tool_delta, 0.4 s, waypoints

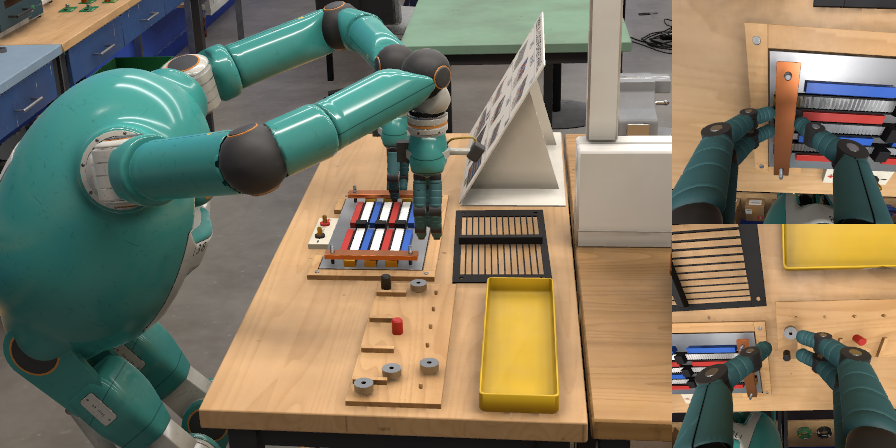R 104 663 1568, 0 100 0, -12 0 -99, 26, tips 0 -22 145, 12 21 147, -12 21 147. L 68 742 1928, -4 100 1, -15 0 -99, 20, tips 0 20 146, 12 -18 147, -12 -18 147. Base. Camera 779, -2 39 92, 100 6 0

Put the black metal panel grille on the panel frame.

R559406517497500500501t500500500i500500500m500500500 L489464453500501500507t500503500i500496500m500496500 B500500500
